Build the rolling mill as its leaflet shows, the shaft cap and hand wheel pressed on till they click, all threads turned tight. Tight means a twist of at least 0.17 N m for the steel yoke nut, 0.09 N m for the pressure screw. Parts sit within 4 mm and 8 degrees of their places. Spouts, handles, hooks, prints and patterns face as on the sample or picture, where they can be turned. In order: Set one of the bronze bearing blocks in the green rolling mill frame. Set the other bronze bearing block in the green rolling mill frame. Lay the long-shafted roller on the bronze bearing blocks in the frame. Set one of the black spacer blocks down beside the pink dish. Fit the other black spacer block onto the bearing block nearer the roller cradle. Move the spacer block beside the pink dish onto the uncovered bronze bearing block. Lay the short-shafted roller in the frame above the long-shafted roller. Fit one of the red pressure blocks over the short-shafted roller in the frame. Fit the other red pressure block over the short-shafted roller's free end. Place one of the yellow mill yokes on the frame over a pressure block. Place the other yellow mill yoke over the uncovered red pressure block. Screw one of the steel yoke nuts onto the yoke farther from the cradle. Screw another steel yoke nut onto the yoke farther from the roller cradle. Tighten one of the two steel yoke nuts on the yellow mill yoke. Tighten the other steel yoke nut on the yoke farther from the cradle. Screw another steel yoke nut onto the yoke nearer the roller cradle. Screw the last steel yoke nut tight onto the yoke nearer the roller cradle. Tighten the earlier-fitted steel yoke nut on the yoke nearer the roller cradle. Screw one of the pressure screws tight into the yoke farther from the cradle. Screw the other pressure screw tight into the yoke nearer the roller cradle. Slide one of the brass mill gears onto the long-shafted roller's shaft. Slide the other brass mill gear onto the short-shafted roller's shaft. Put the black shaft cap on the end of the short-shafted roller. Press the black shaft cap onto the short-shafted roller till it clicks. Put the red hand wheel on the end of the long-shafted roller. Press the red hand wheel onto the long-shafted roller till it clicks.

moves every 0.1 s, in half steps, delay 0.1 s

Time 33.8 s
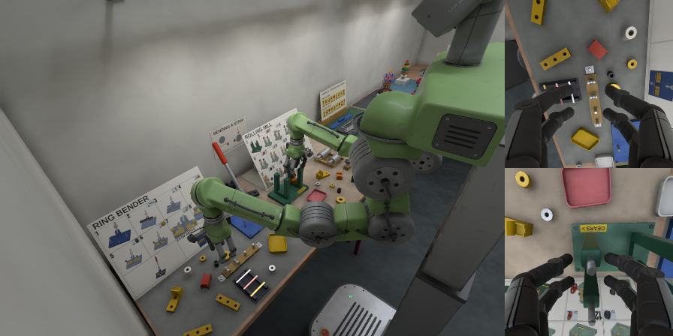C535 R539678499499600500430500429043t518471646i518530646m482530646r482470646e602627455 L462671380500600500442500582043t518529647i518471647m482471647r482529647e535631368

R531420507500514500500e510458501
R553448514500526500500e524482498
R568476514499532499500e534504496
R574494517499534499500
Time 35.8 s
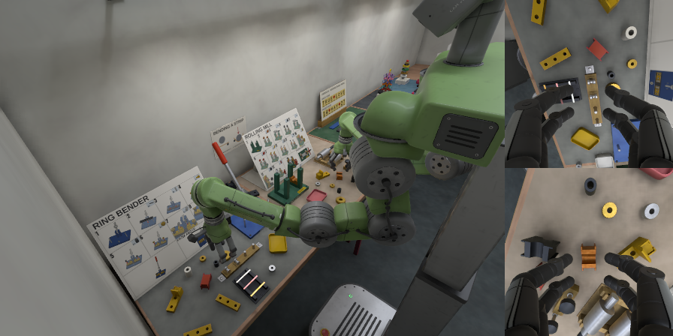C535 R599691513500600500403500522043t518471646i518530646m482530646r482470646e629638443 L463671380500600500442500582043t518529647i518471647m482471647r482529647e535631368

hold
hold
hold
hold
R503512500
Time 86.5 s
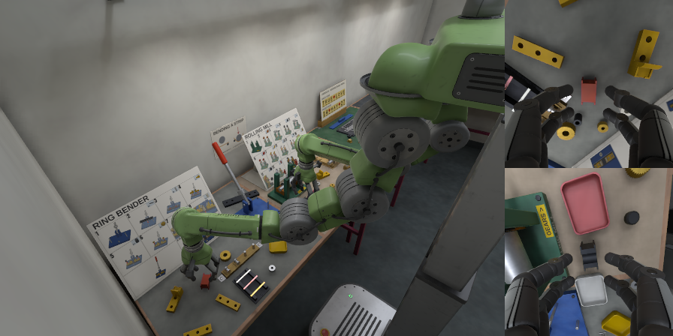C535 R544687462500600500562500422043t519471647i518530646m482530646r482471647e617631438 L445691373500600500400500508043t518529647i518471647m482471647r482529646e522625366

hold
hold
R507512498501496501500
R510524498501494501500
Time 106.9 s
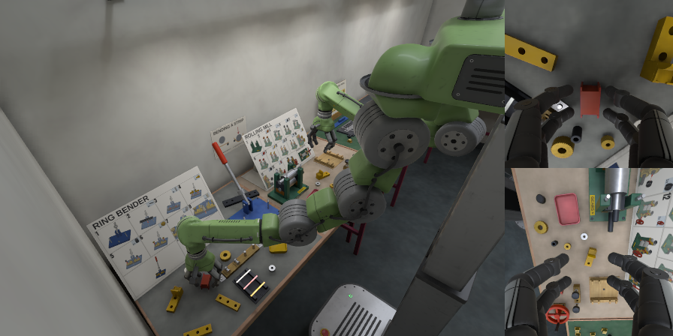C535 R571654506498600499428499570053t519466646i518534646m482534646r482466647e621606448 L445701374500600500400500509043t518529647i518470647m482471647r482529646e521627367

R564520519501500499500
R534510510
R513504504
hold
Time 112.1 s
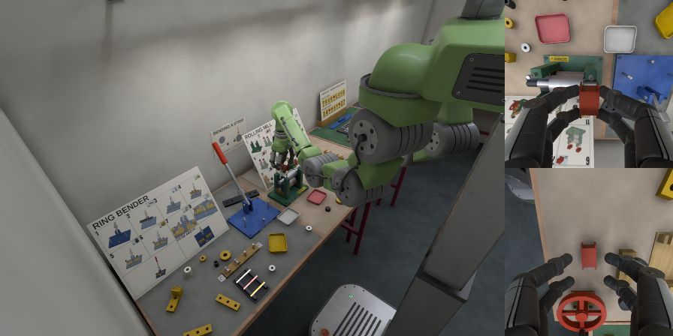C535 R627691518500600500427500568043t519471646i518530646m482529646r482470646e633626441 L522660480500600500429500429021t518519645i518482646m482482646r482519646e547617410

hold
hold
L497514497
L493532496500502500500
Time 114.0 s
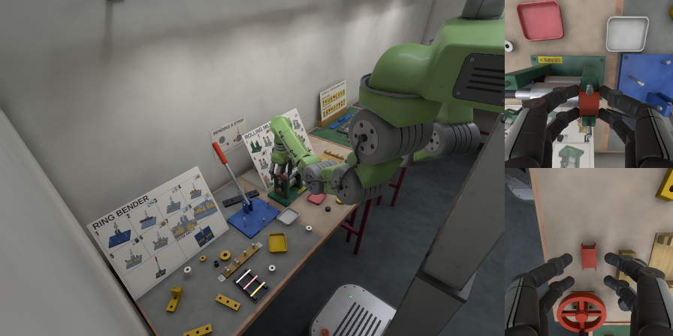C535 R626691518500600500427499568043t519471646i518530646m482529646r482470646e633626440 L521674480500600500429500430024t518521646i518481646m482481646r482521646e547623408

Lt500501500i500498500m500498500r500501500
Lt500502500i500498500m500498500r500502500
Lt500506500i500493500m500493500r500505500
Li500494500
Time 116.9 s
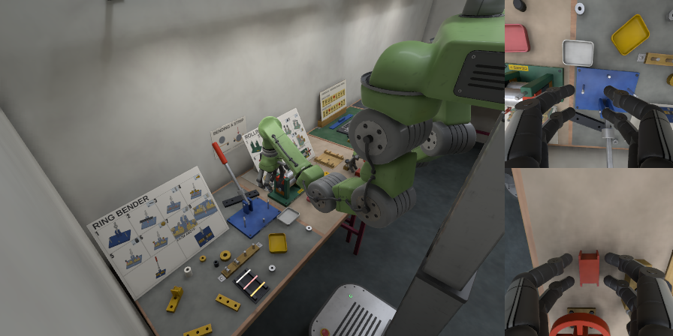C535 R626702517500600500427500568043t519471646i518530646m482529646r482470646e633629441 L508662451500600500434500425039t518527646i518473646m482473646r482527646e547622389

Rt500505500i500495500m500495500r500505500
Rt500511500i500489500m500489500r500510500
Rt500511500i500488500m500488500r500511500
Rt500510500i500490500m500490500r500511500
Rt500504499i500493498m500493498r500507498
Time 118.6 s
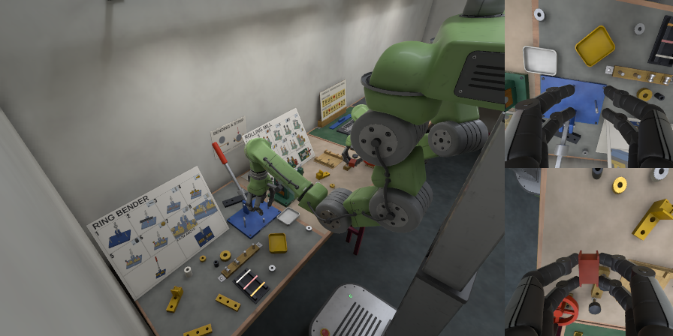C535 R612682514501600500412501548021t519482646i518519646m482518646r482481646e632624440 L496668424500600501440501420039t518527646i518473646m482473646r482527646e551626375

R433462484499466501500 L457526403499492501500
R433464484499464501500 L458526401499492501500
R433466484499464501500 L460524402499492501500
R431466483499466501500 L460524402497492500500
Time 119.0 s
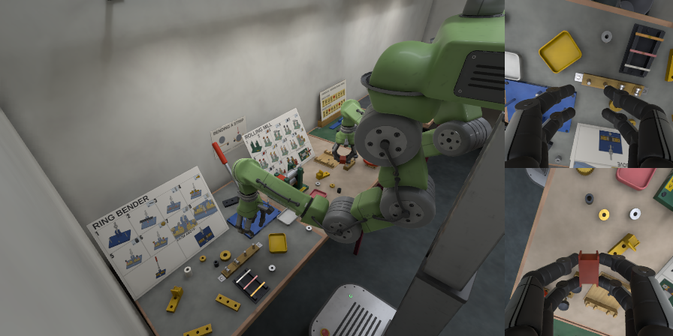C535 R597674511501600500403501523021t519482646i518519646m482518646r482481646e630621441 L486674403500600501444501417039t518527646i518473646m482473646r482527646e553629369

R434470483500466500500 L458526404497494500500
R433470484500466500500 L458528404499494501500
R433472484499466501500 L458528404499492501500
R433472484500466503500 L458532404499492501500
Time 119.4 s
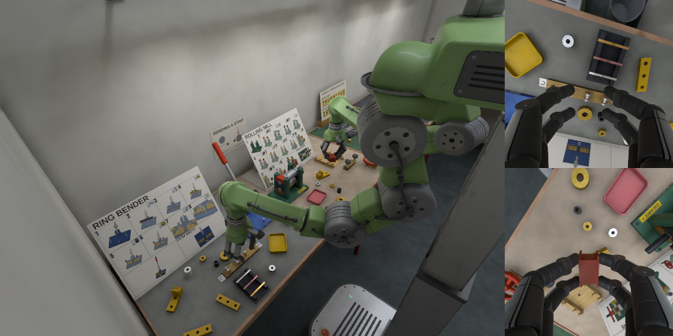C535 R582668508501600500400501498021t519482646i518519646m482518646r482481646e626619444 L477680383500600501449501414039t518527646i518473646m482473646r482527646e552630366

R434474483499464501500 L458532407499492501500
R433474484500464500500 L461534409499494501500
R433474484500466500500 L463538414499494501500
R433478484499466501500 L469538430499494501500
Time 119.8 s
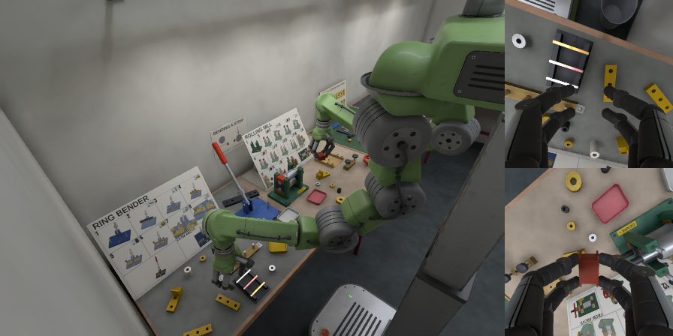C535 R567663504501600500404501472021t519482646i518519646m482518646r482481646e619616448 L469688363500600501453501412039t518527646i518473646m482473646r482527646e546631363

R433480484499464501500 L481534455
R434480483500464503500 L492522479
R434482483500466503500 L498508493
R436486484500466500500 L501500499
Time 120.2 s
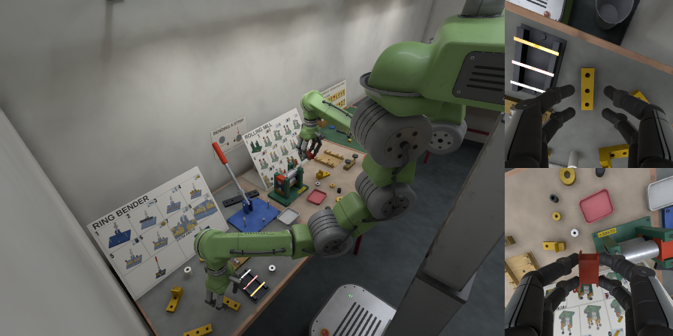C535 R553659501501600500414500448021t519482646i518519646m482518646r482481646e611613452 L465694355500600500455500411039t518527646i518473646m482473646r482527646e542632361

R439492487500468500500
R450500489500474503500
R467510491500482503500e479510505
R484512494501488501500e486516503 Le500496500
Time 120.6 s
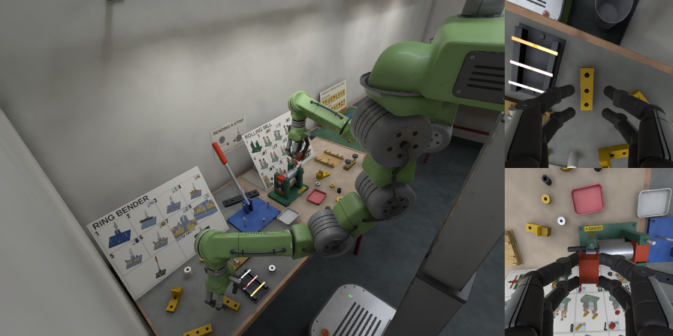C535 R540659498501600500427500431021t519482646i518519646m482518646r482481646e602611455 L464694355500600500455500411039t518527646i518473646m482473646r482527646e542632361

R496504496
hold
R504498501499502501500
hold
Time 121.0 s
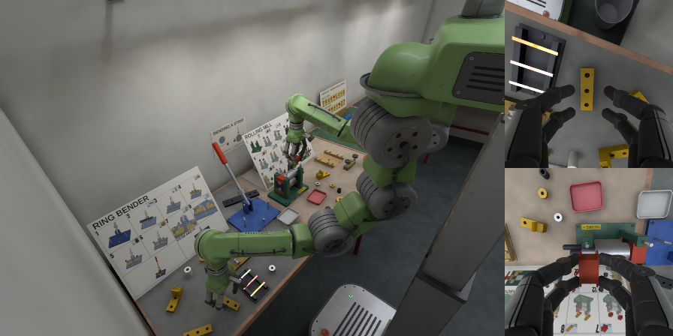C535 R539660497500600500430501429021t519482646i518519646m482518646r482481646e601613455 L465694355500600500455500411039t518527646i518473646m482473646r482527646e542632361

hold
hold
hold
R506498500 L504498501
hold
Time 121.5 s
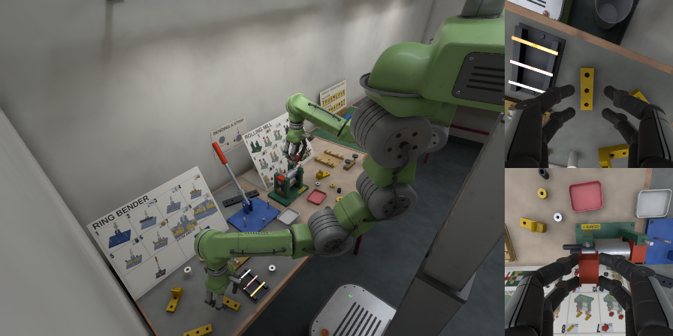C535 R538660498500600500429500429021t519482646i518519646m482518646r482481646e601613455 L464694355500600500455500411039t518527646i518473646m482473646r482527646e542632361

hold
L503498500
hold
R503500500500498500500
R501514499501496499500
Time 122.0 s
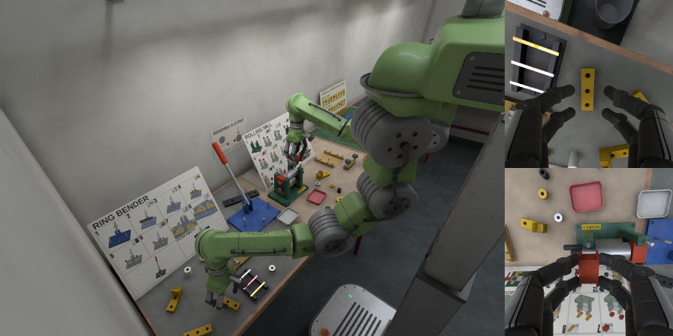C535 R539660498500600500429500429021t519482646i518519646m482518646r482481646e601613455 L465694355500600500455500411039t518527646i518473646m482473646r482527646e542632361

R500530500501496499500
R501536499
R503534500
R503532500
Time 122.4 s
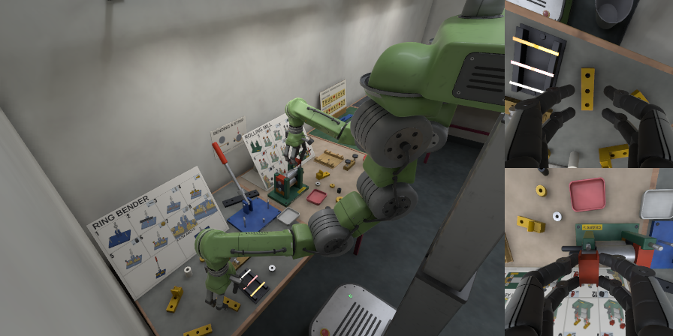C535 R538666498501600500431501428021t519482646i518519646m482518646r482481646e601616455 L465694355500600500455500411039t518527646i518473646m482473646r482527646e542632361

R503530500
R504528498m500473487r500528486
R503526500
R501512501
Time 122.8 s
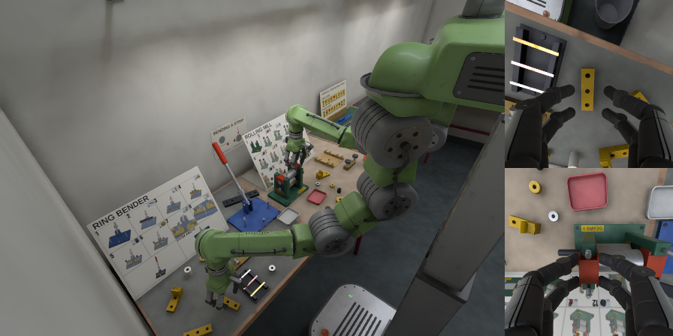C535 R539673498501600500431501428021t519482646i518519646m482518646r482481646e601619454 L465694355500600500455500411039t518527646i518473646m482473646r482527646e542632361

R503502500
hold
hold
R503498500t500510496i500484494m500486495r500515494
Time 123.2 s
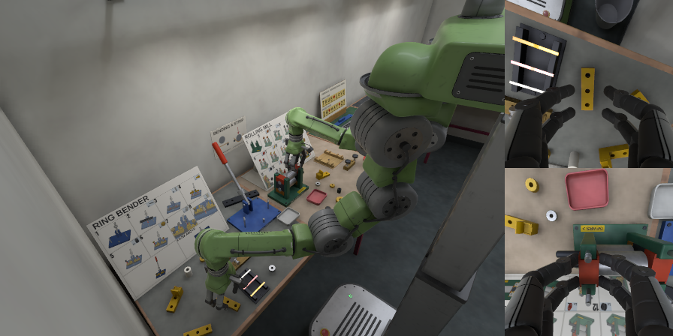C535 R539675498501600500431501428021t519482646i518519646m482518646r482481645e602619454 L465694355500600500455500411039t518527646i518473646m482473646r482527646e542632361

Rt501500500i500499500m500499500r500501500
Rt500499500i500501500m500501500r500499500
Rt500499500i500502500m500501500r500499500
Rt500499500i500502500m500502500r500499500
Rt500498500i500502500m500503500r500498500
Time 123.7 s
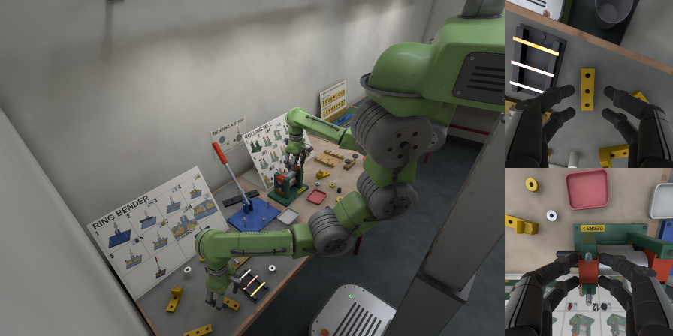C535 R539674498501600500431501428026t519479646i518521646m482520646r482479646e602619454 L465694355500600500455500411039t518527646i518473646m482473646r482527646e542632361

Rt499493500i500506500m500507500r500494500
Rt499494500m500508500
Rm500505500r500496500
R503500500m500503501
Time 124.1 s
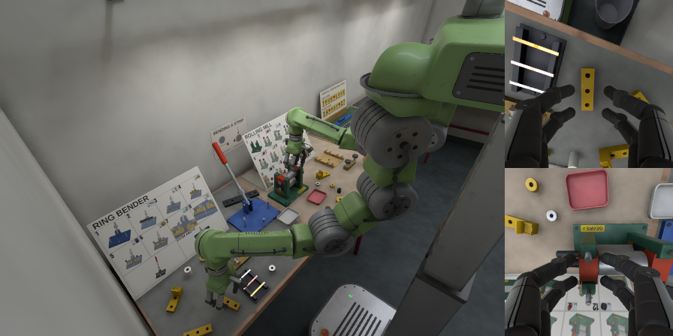C535 R539674498501600500431501428036t518474646i518526646m482525646r482474646e602619454 L465694355500600500455500411039t518527646i518473646m482473646r482527646e542632361

R503490500m500502501 L504504501
R503470500 L506516503
R507448501500496500500 L504528504500498500500
R516430501500490500500m500499500 L503534503
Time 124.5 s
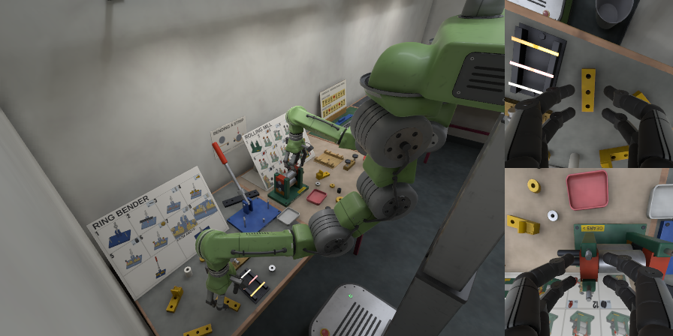C535 R539672498501600501431501428039t518473646i518527646m482528647r482473646e602618454 L465696355500600500455500411039t518527646i518473646m482473646r482527646e542632361

R531434505500482500500 L504534501500500500500
R550454511499472499500 L503528500
R564478513499466499500 L503518500
R567496513499464499500
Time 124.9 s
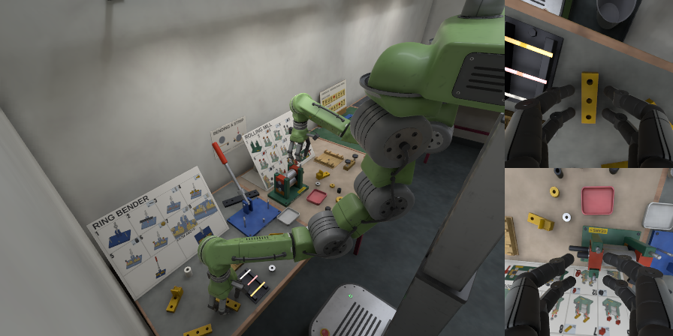C535 R544659499501600501441501419039t518473646i518527646m482528647r482473646e605614454 L465703356500600500456500410039t518527646i518473646m482473646r482527646e542634361

R566508515500462500500 L504500501
R566514515500462500500
R566518515499462499500 Lt500500501
R566522515499462499500 Li500499501m500499501
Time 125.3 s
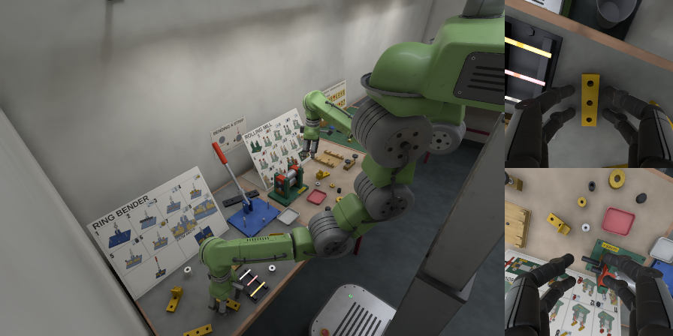C535 R558660502500600501465501406039t518473646i518527646m482528647r482473646e613618451 L465704356500600500456500410039t518527646i518473646m482473646r482528646e542634361

R564526513500464500500 Lr500500501
R566528512500464500500
R564530513500464500500e526536486 Lm500498501e500498500
R564534513500462500500 Li500498500
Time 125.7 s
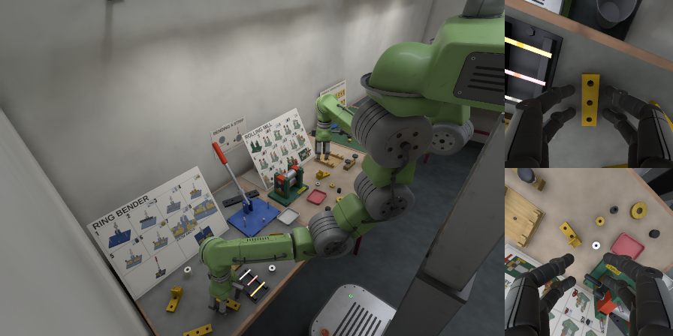C535 R572665505500600500492500400039t518473646i518527646m482528647r482473646e620623448 L465704356500600500456500410039t518527647i518473647m482473647r482528647e542634361

R561538513501464499500 Lm500498500
R560544512501466499500
R548544510500472500500 Li500501500
R533540506500482500500 Li500501500
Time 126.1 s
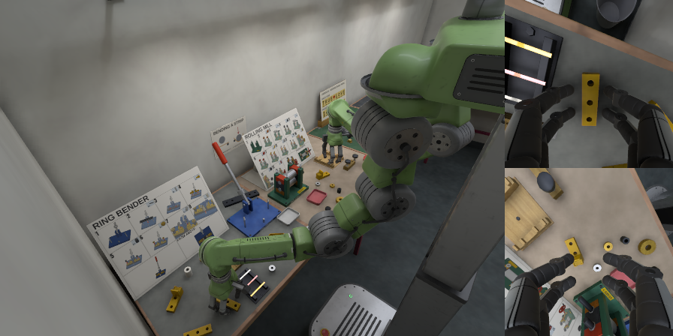C535 R585674508500600500519500402039t518473646i518527646m482528647r482473646e625631445 L465704356500600500456500410040t518527647i518472647m482472647r482528647e542634361

R517528502501490499500 Lr500500499
hold
L501502499
hold
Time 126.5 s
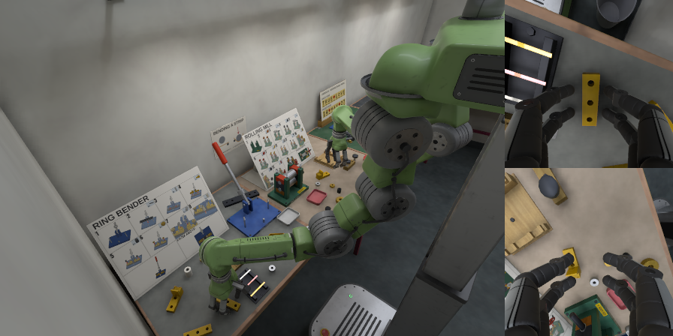C535 R589680509500600500528500404039t518473646i518527646m482528647r482473646e627634444 L465704356500600500456500410039t518527647i518472647m482472647r482527646e542634361

R501500499
Lt500494500i500506500m500505500r500495501
Lt500488500i500511500m500511500r500490501
Lt500488500i500512500m500512500r500489501
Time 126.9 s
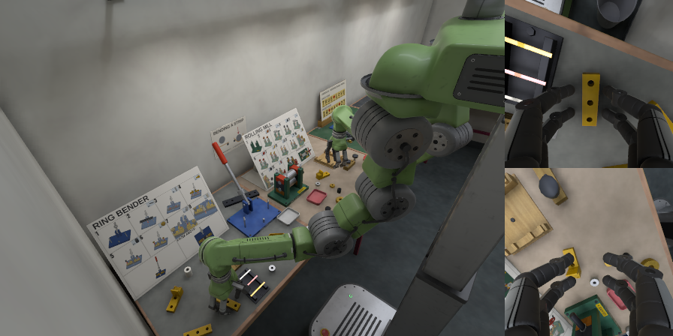C535 R589680509500600500527500404039t518473646i518527646m482528647r482473646e627634444 L465704356500600500456500410034t518524647i518474647m482473647r482526647e542634361

Lt500494500i500505500m500511500r500494500
Lt500501500m500505500r500494500
Lt500494498i500508498m500505498r500493498
Lt500485494i500520492m500516493r500482492
